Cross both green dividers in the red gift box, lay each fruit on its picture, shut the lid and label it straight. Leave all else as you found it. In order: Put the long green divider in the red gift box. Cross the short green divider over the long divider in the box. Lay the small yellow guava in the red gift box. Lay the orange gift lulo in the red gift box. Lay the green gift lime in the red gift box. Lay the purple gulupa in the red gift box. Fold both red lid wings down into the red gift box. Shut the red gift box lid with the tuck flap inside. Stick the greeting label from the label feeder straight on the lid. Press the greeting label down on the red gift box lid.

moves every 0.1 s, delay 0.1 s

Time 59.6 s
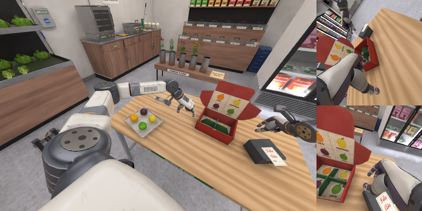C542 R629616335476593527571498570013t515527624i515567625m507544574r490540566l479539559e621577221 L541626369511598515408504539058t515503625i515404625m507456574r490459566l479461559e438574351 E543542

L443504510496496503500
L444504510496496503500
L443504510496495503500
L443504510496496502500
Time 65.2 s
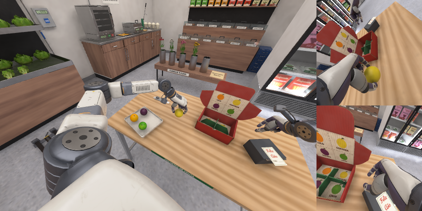C542 R629616335476593527571498570013t515527624i515567625m507544574r490540566l479539559e621577221 L534625371506600507402504518035t516489624i515422625m506455563r490457556l478458551e431572349 E543542

L556493490503497498500
L557493490503497498500
L556493490503496498500
L556493491503496498500
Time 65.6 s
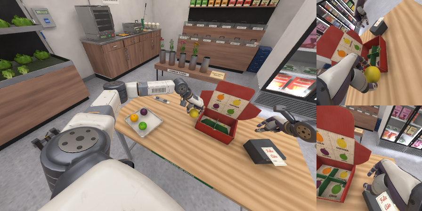C542 R629616335476593527571498570013t515527624i515567625m507544574r490540566l479539559e621577221 L557622368508599511401507513035t516489624i516422625m506455563r490457556l478458551e449575353 E543542

L555495491503497498500e550500499
L556495491503497498500e552498496
L556496491503497498500e553497493
L557497491504496498500
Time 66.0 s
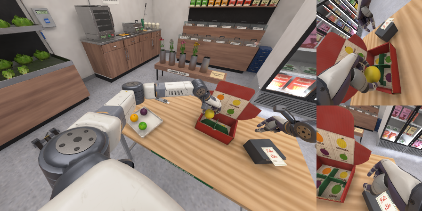C542 R629616335476593527571498570013t515527624i515567625m507544574r490540566l479539559e621578221 L580620365510598515401509509035t516489624i516422625m506455563r490457556l478458551e470575353 E543542

L556499493504496499500
L549502494503497499500
L538506496503498500500
L523507498503498500500
